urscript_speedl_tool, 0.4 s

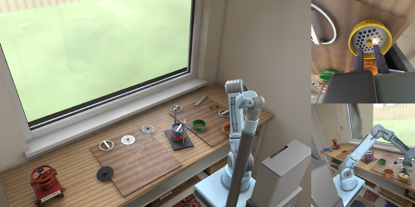R 585 1174 1565, -1 100 0, 89 0 -45, 22. Base. Camera 1241, 0 56 83, 100 1 0

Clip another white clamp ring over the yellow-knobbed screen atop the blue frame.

speedl(in_tool([0.079, -0.144, -0.025, 0.00, 0.01, 0.62]), a=5)
rq_move(176)
set_base([0.000, 0.000, 0.000])
